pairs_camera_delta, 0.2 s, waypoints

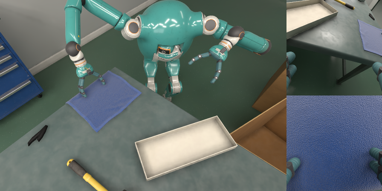R -277 -40 976, 29 81 51, -72 54 -44, 113, tips 0 -65 146, 12 64 147, -12 66 147. L 295 -121 865, -65 75 12, -74 -66 11, 126, tips 0 72 146, 12 -71 147, -12 -71 147. Camera 773, -1 -60 -80

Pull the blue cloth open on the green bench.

R: position x=+1 y=-1 z=-8 rotation rx=+0.2 ry=-1.0 rz=+0.3 grip=-16 thumb thumb_x=+0 thumb_y=+12 thumb_z=+3 index index_x=+0 index_y=+0 index_z=+0 middle middle_x=+0 middle_y=-11 middle_z=+3 | L: position x=+4 y=+14 z=-7 rotation rx=+1.5 ry=-0.5 rz=-3.4 grip=-20 thumb thumb_x=+0 thumb_y=-11 thumb_z=+0 index index_x=+0 index_y=+11 index_z=+0 middle middle_x=+0 middle_y=+11 middle_z=+0
